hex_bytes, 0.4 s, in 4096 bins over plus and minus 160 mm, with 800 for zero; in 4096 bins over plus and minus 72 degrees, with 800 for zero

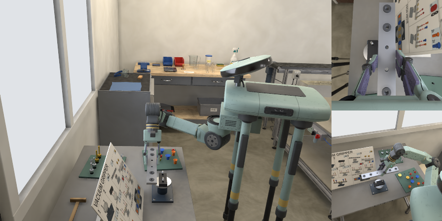R -38 702 1148, 2 88 -47, -100 0 -4, 44. Base. Camera 860, 1 36 93, 100 -4 0

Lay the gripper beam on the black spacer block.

8D65C58D8800800800B79800800800
